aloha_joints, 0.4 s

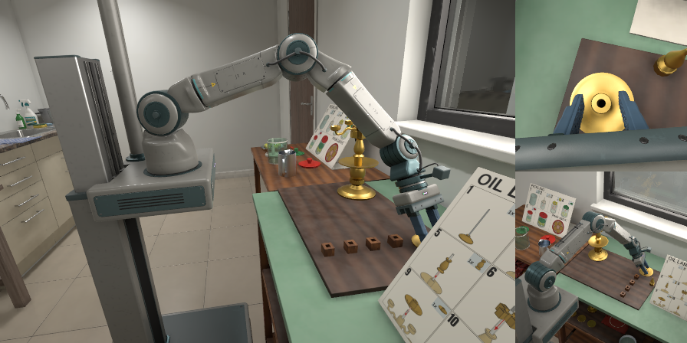R joints 7 67 -14 74 -34 28 -90, 691 -274 40, 16 -50 -85, -95 -31 0, 45. Torso joints 605. Base. Camera 223 -772 422, 10 94 -32, 99 -13 -6
[0.125, 1.171, -0.241, 1.290, -0.589, 0.480, -1.578, 0.41, 0.605, 0.000, 0.000, 0.000]

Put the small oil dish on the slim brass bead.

[0.123, 1.175, -0.243, 1.289, -0.589, 0.478, -1.575, 0.04, 0.605, 0.000, 0.000, 0.000]
